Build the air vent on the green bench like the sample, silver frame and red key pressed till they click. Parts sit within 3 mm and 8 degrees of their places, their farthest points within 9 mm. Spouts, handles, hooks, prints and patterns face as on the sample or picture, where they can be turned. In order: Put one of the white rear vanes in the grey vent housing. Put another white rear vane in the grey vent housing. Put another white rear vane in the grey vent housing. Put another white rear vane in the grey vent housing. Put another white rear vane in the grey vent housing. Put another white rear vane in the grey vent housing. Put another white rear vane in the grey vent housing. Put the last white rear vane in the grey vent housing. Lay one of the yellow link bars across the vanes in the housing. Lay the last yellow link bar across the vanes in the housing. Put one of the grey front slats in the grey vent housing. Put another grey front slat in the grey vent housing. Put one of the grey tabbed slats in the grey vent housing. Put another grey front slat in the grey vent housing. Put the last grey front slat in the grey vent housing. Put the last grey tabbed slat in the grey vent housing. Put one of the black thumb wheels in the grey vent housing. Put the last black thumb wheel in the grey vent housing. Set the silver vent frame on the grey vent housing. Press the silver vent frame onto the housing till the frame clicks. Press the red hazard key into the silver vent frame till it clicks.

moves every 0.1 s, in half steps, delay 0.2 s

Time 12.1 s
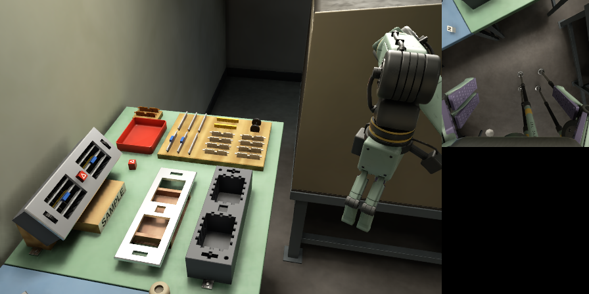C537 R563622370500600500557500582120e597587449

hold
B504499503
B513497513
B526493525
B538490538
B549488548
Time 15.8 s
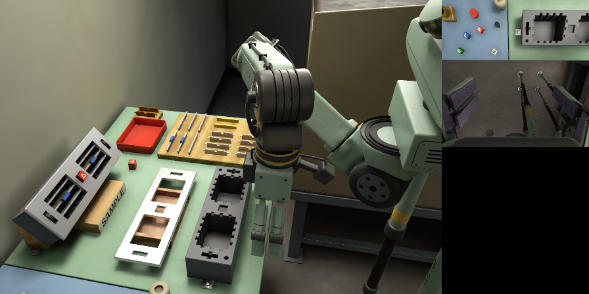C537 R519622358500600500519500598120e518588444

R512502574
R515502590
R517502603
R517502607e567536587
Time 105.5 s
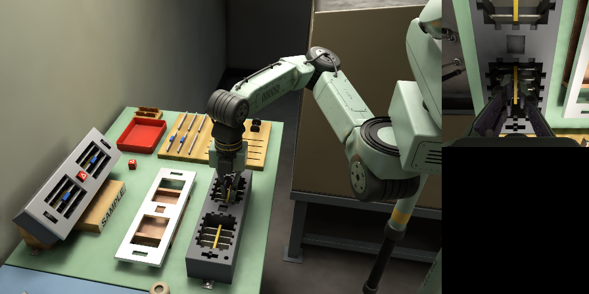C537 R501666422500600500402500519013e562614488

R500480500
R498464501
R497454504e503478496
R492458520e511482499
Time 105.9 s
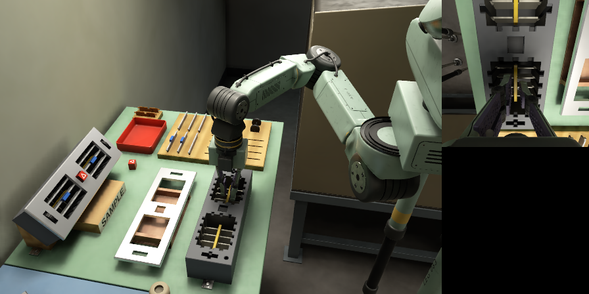C537 R501662422500600500402500519013e562613488

R479470548e517494503
R465484575499500498503e521508507
R459494594500500500503e520518508
R453498605500500500503e522502505
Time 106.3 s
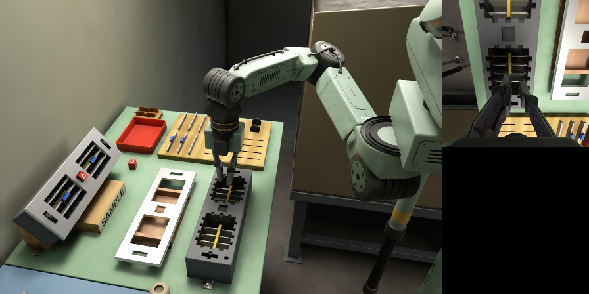C537 R497655431500600500402500519013e565611488

R452500606e522482500
R452500606e511488499
R451500609e500500500
R453504605e489510501
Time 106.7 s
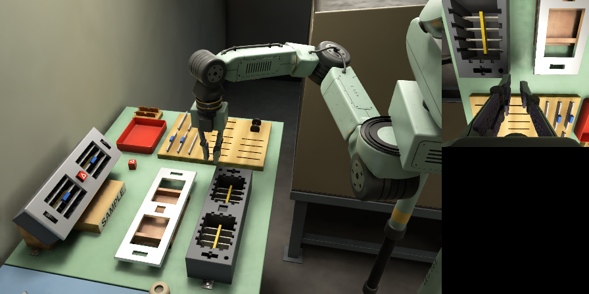C537 R487655453501600499402501519016e568611489

R453506603e482512500
R456518597e478516500
R461536584e480522501
R473546558e487522502
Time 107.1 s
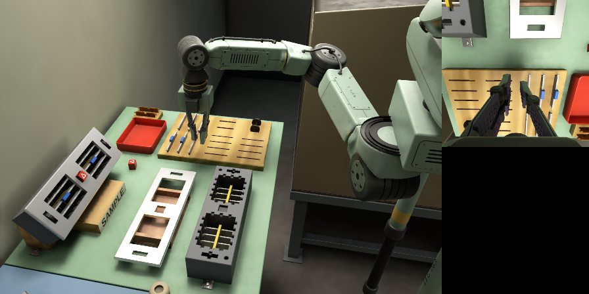C537 R477657475501600499402501519016e565613489

R484542530
R494526510
R498512501
hold
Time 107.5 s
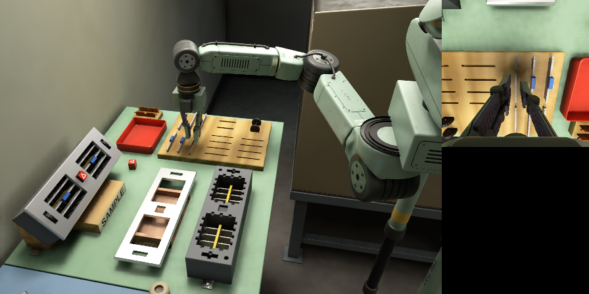C537 R474664483501600499402501519016e562617489

hold
hold
R500508500
R502516499
R502520499
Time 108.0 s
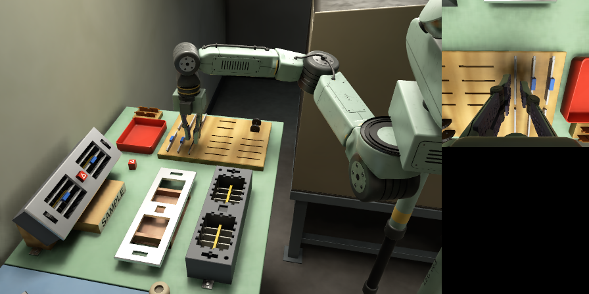C537 R474665483500600500402500519016e563618489

R500518500
R498512501
R500506500
R500502500
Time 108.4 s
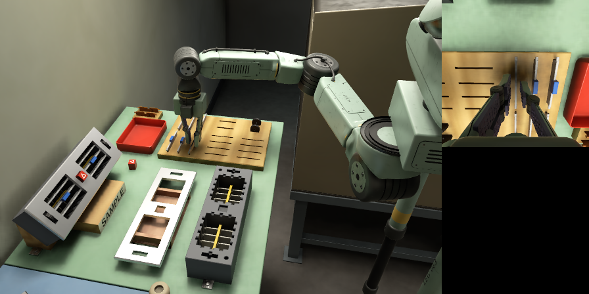C537 R474669483500600500402500519016e563620490

R500502500500500500484
hold
hold
hold
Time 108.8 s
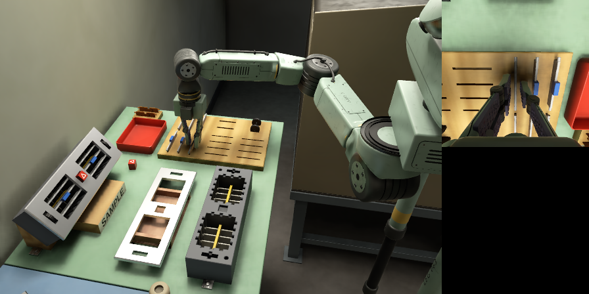C537 R474669483500600500402500519014e563620490

hold
hold
hold
hold
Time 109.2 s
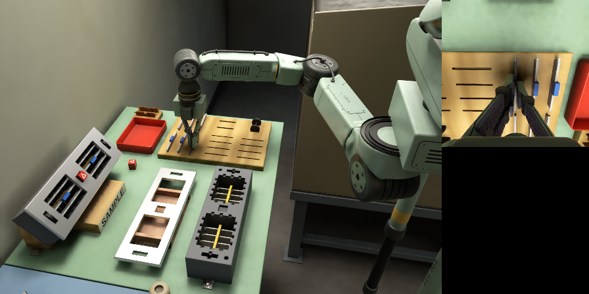C537 R474669483500600500402500519003e563620490

R500498500
R500486500
R501470497
R504446489e502470495
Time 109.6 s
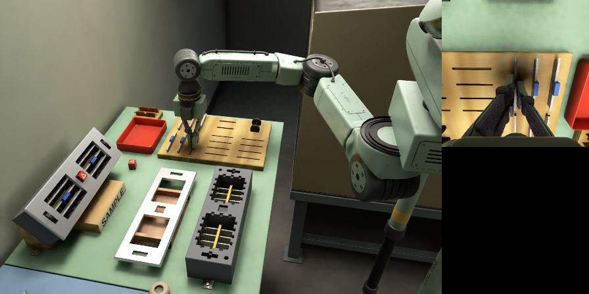C537 R474669483500600500402500519003e563620490

R506428477e500458491
R515432448e503462492
R520448419e504472494
R525472401496498497500e505480496
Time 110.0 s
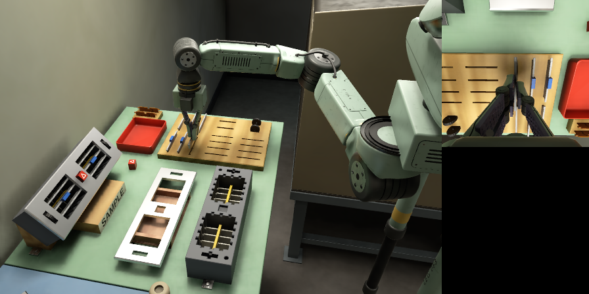C537 R475655477500600500402500519003e563613488

R530490392494500496500e497484495
R530500388493500495500e491492495
R530500385e486492494
R530500389496500495500e480490492
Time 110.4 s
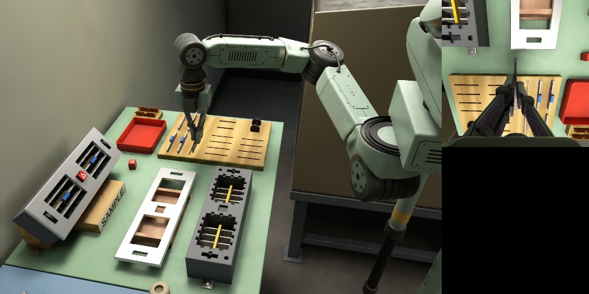C537 R481652455502600498402502519003e563609487

R530500388496500495500e475488490
R530502388493500495500e469486486
R530502388e465486484
R530500388496500495500e460486482
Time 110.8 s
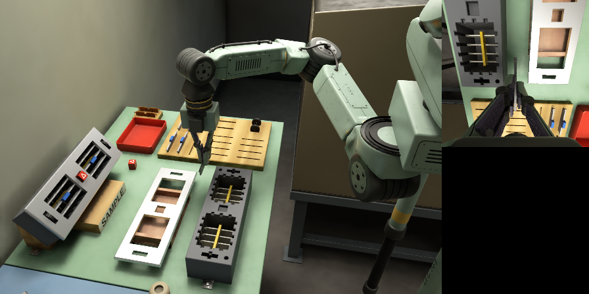C537 R487652435504600496402505519003e558606485

R530500388496500495500e453484476
R530500388493500495500e451482473
R528502388e448486472
R526502398496500497500e435512472
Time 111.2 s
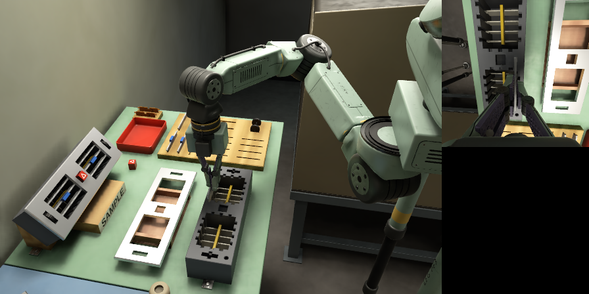C537 R494652409508599493402509519003e549602480

R524504408e435518472
R517510434e455508477
R510512462e477498485
R504508485
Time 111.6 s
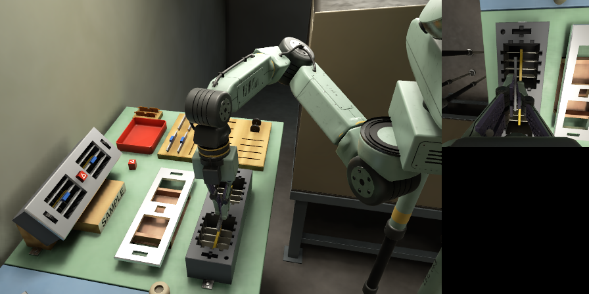C537 R498652391509599492402510518003e537603474

hold
hold
hold
R500508500
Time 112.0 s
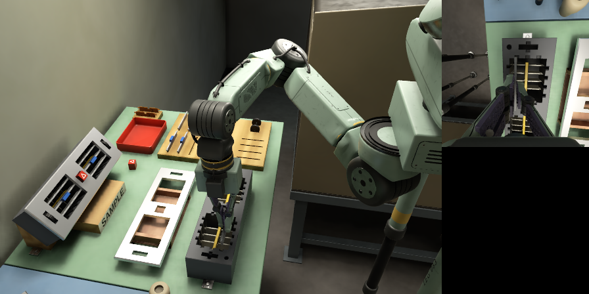C537 R499654388509599491402510518003e536603473

R501514497
R502516499
R501516502
R498516501506500499500
R498514496510500497500
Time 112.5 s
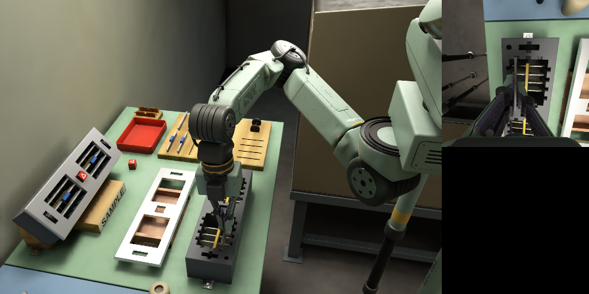C537 R499656388509599491402510518003e535604473

R498512496510500497500
R499510498506500499500
R500508500
R500506500
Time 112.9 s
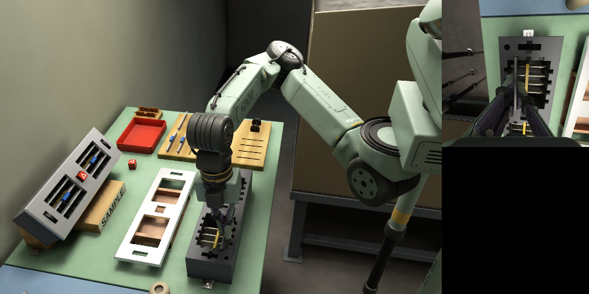C537 R499659387510599497402511519003e532603470

hold
hold
hold
R500500500500500500510
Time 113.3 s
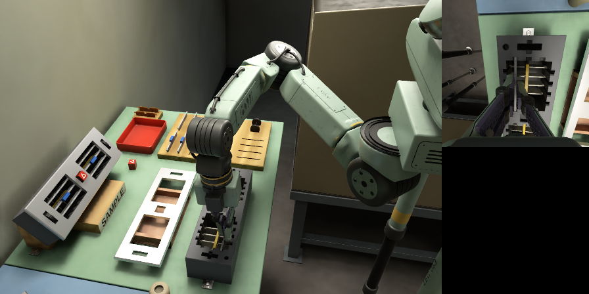C537 R499660387510599498402510519003e532603470

R498498501500500500503
R498488501
R501478506e510486502
R496474529e525490515
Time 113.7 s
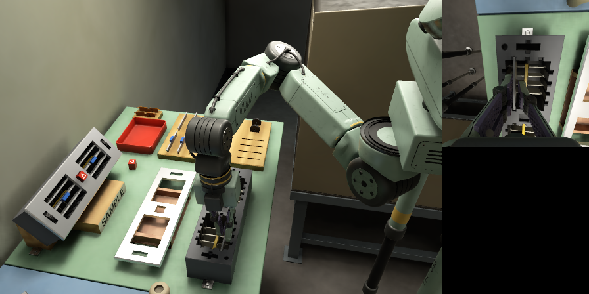C537 R499660388510599498402510519008e532603470

R491480555500500500507e538504528
R486488585e554518542
R483494606501500502500e566522548
R481498616502500504500e570526548
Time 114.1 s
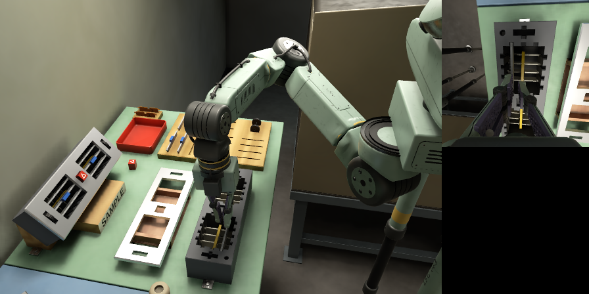C537 R497655398510599498402510519015e540603475

R482500613e567526541
R483502615502500504500e566526535
R482502613e558522527
R481500616502500504500e558514523
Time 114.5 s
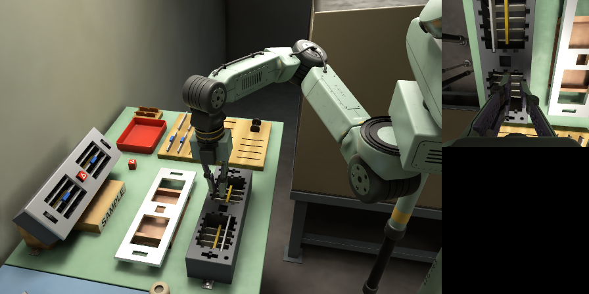C537 R493655422508600498402508519015e554609484

R481500612502500504500e557488512
R482500613e553484508
R484500613502500504500e539500507
R481500616503500505500e529512508
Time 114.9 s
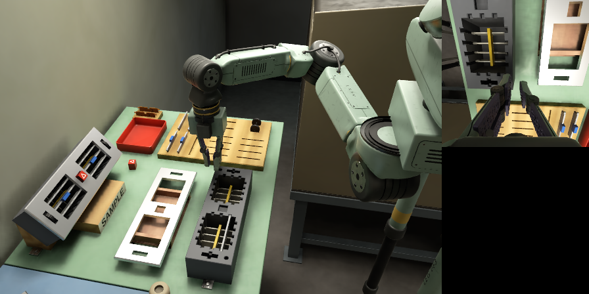C537 R490655446505600498402506519015e566609488

R481500612e521514507
R481500612504500503500e512512505
R482500613504500503500e506510504
R481500612502498504500e501508502
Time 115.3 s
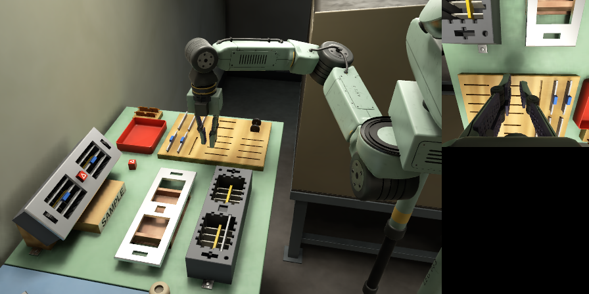C537 R485655474503600498402503519015e571612489

R481502612502498504500e494508501
R479504613502500504500e487508500
R481510612502500504500e482510500
R483526597e478516500
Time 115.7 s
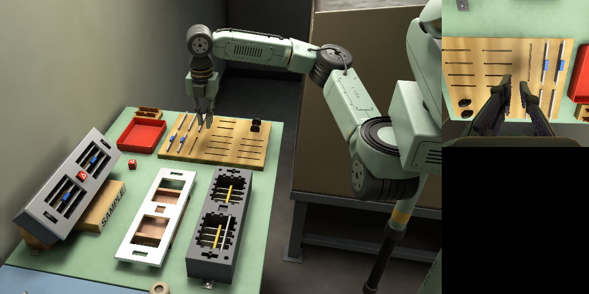C537 R482655495501600498402501519015e570614490

R486542576e480522501
R489544546
R492536520
R495518503
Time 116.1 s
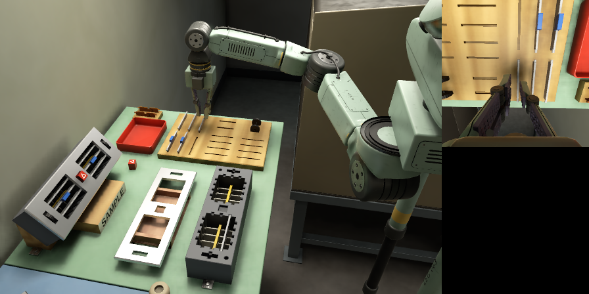C537 R480662511501600498402501518015e566618490

R497508499
hold
hold
R499508498
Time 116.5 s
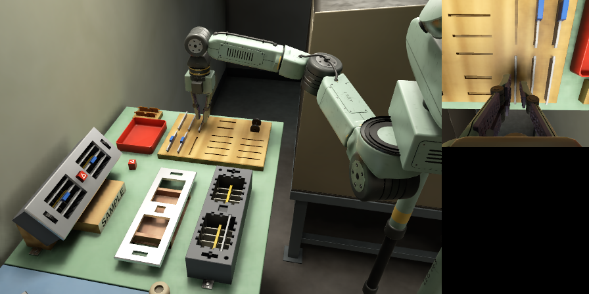C537 R479665512500600499402500518015e565620490

R499516498
R500520500
R501516502503502501500
R501512502
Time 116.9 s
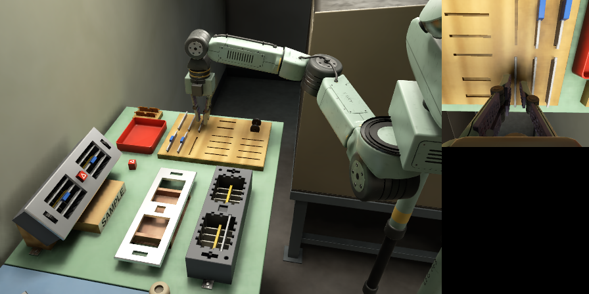C537 R479668511500600499402500518015e566621490

R500506500500500500500
hold
hold
hold
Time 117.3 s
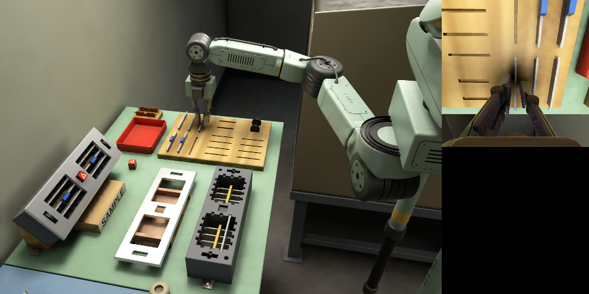C537 R479669512500600500402500519015e566622491

R500500500500500500485
hold
hold
hold
hold
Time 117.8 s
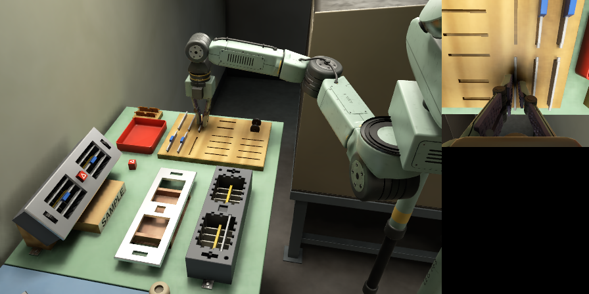C537 R479669512500600500402500519004e566622491

hold
hold
hold
R500494500
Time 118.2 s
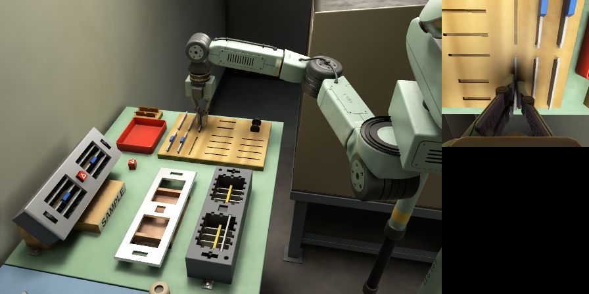C537 R479669512500600500402500519003e566622491

R502480499
R501458493e500474496
R501434484e496462493
R503426461e503460492
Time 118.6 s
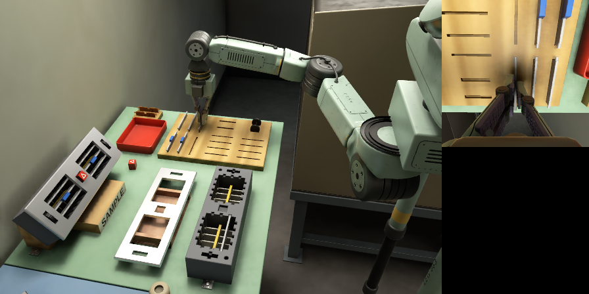C537 R479663511500600500402500519003e566620490

R506438430e511468495
R508460407498500501500e517478498
R510480393e522488500
R509496386497500504500e519496502
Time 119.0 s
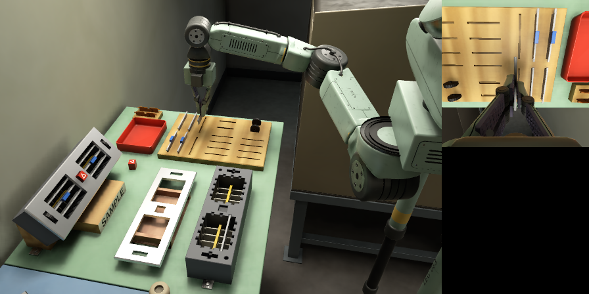C537 R480652498499600500402499519003e568613489

R509500386497500504500e514498502
R510500384495500504500e507498501
R512500383e499496498
R509502386496500502500e492496497
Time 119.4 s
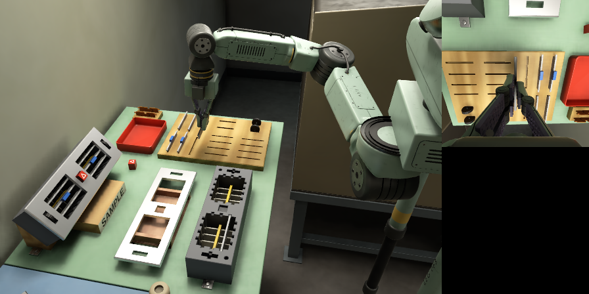C537 R483652474496600500402496519003e571611489

R508502385495500504500e487492495
R509500382e479490494
R509500386497500504500e474488493
R509500386497500504500e468484489
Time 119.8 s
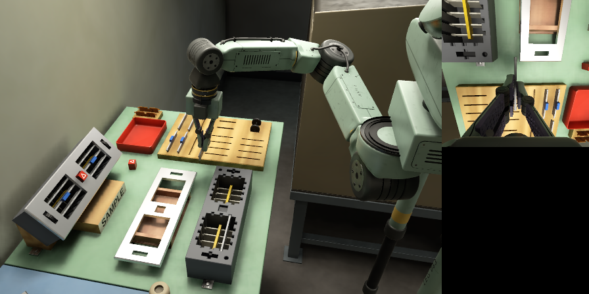C537 R485652447493600498402494519003e569609488

R509500386495500504500e462484485
R510500384e454482483
R510500384497500504500e449478478
R508500385497500504500e445474474
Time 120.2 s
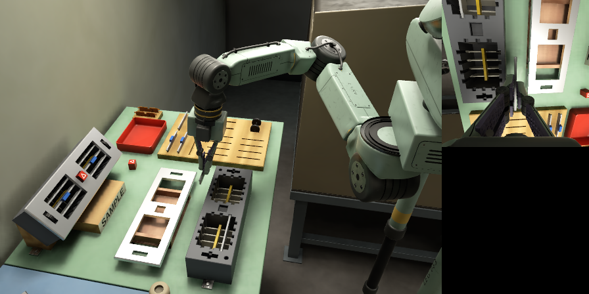C537 R487652423491600497402492519003e561605485

R509500386495500504500e430496472
R508502389e421508470
R509504400
R506506421
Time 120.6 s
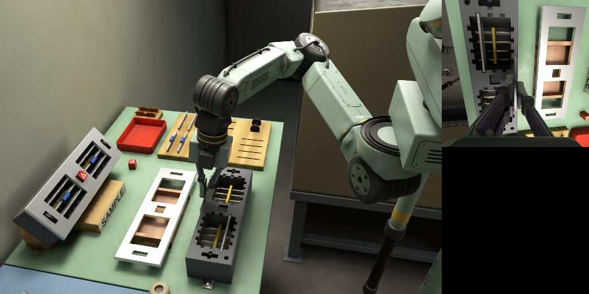C537 R489652400488599495402490520003e546603479

R505510446e460500477
R502510472e473516491
Re486516498
hold
